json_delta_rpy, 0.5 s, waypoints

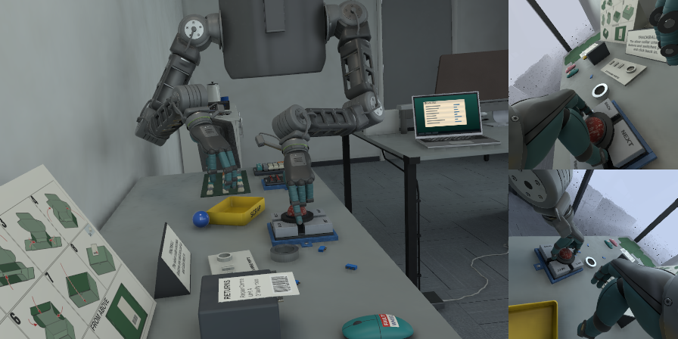R 506 -196 129, 0 0 -100, 89 46 0, 75, tips 15 2 124, 23 92 125, 6 92 126, -10 40 66. L 569 -27 53, 0 0 -100, -100 -1 0, 46, tips 15 -7 124, 15 -94 127, 6 -43 68, -10 -40 60. Base. Camera 1639 -156 391, -98 4 -21, 5 100 -8

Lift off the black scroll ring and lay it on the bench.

{"right": {"position": {"x": 2.3, "y": 7.3, "z": -0.7}, "rotation": {"roll": 0.0, "pitch": -0.1, "yaw": -0.8}, "thumb": {"thumb_x": 0.1, "thumb_y": -0.2, "thumb_z": 0.0}, "middle": {"middle_x": -0.1, "middle_y": 0.6, "middle_z": -0.1}, "ring": {"ring_x": 0.0, "ring_y": 0.1, "ring_z": -0.1}}, "left": {"position": {"x": 0.5, "y": 0.4, "z": 0.0}, "grip": 0.33, "thumb": {"thumb_x": 0.4, "thumb_y": -11.3, "thumb_z": -0.2}, "index": {"index_x": 0.0, "index_y": 5.4, "index_z": 0.6}, "middle": {"middle_x": 0.0, "middle_y": -1.0, "middle_z": -5.1}, "ring": {"ring_x": 0.0, "ring_y": -2.0, "ring_z": -4.0}}}
